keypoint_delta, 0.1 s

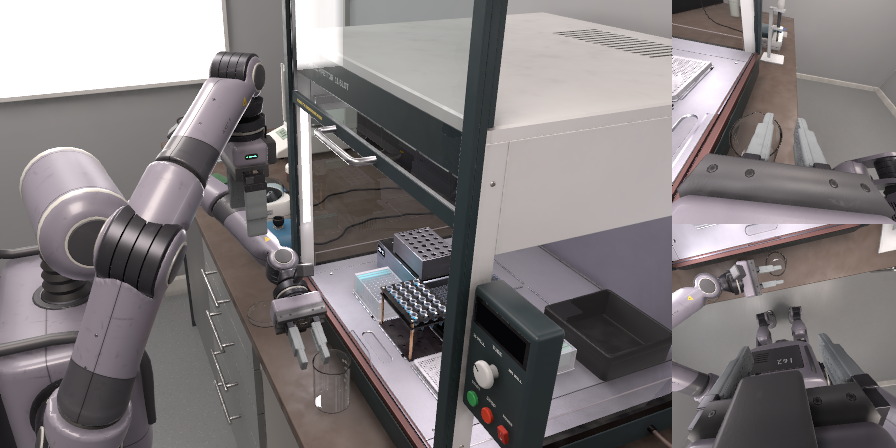R -135 412 853, 0 100 0, 38 0 -93, 94. L -42 718 892, 32 41 -85, -94 1 -35, 30. Camera 1732, 0 45 89, 100 0 0

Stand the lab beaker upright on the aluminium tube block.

R500500500 L501513496501500499501500499
